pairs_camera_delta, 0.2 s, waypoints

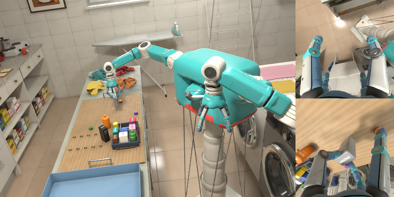R -239 -18 1910, 16 93 32, 95 -23 20, 27, tips 0 -21 122, 89 0 115, 0 19 123, -88 0 115. L 249 85 990, 12 87 47, -55 -34 76, 126, tips 0 73 123, 73 0 123, 0 -73 123, -73 0 123. Base. Camera 996, -12 -87 -47

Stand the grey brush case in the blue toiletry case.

R: position x=+3 y=+7 z=-53 rotation rx=+0.3 ry=+2.2 rz=+1.2 grip=-14 thumb thumb_x=+0 thumb_y=+13 thumb_z=-6 index index_x=-4 index_y=+0 index_z=+3 middle middle_x=+0 middle_y=-18 middle_z=-9 ring ring_x=+6 ring_y=+0 ring_z=+4 | L: position x=+0 y=+0 z=+0 | base forward=+0 left=+0 turn_left=+0.0
